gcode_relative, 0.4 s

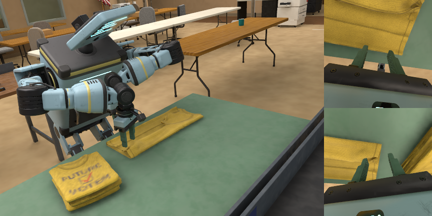R 486 -74 883, -8 -2 -100, 39 -92 -1, 50. L 336 1 879, 7 1 -100, 1 -100 -1, 49. Base. Camera 1345 -589 1453, -70 58 -41, 67 74 -10

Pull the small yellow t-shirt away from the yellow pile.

T1 G91 G1 X-0.4 Y9.9 Z-14.1 A-1.0 B1.3 C-13.0 S49.6
T2 G91 G1 X-0.8 Y-33.5 Z-11.8 A0.1 B-1.2 C0.0 S49.3
